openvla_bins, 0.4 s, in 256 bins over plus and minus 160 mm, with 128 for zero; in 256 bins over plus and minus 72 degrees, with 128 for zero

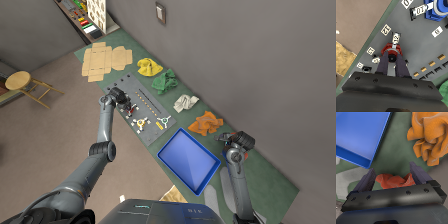R 339 205 698, 0 36 93, 7 -93 36, 94. L -313 -34 886, 0 37 93, 32 -88 34, 23. Base. Camera 869, 0 -36 -93

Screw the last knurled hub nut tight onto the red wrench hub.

128 128 128 128 128 128 255 127 128 128 128 159 208 0 128 128 128
